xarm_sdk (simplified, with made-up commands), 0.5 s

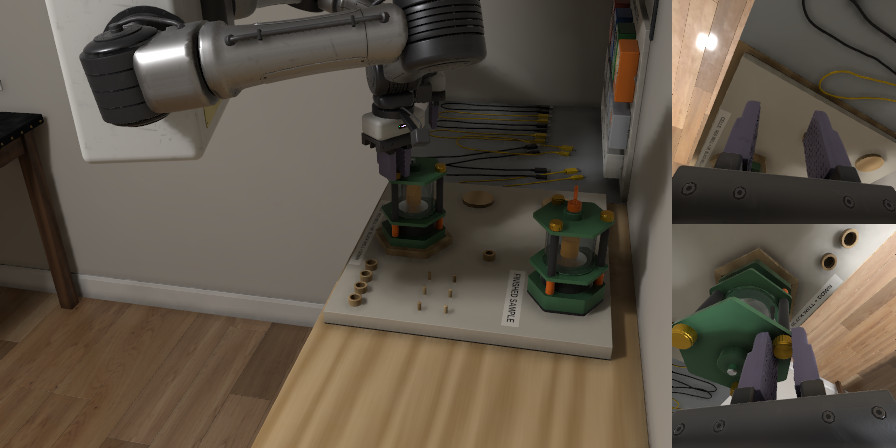R 363 52 186, 0 0 -100, -83 -56 0, 17. L 424 352 153, 0 0 -100, 99 12 0, 42. Base. Camera 339 -1117 728, -6 87 -48, 100 4 -6
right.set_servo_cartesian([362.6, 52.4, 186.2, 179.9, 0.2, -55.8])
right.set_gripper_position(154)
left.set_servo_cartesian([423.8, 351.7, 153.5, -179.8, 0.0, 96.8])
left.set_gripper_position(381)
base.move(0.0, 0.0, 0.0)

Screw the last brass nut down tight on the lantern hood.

right.set_servo_cartesian([363.6, 52.6, 185.8, 179.8, 0.2, -49.1])
right.set_gripper_position(289)
left.set_servo_cartesian([424.3, 351.8, 153.7, -179.8, 0.0, 96.8])
base.move(0.0, -0.1, 0.0)
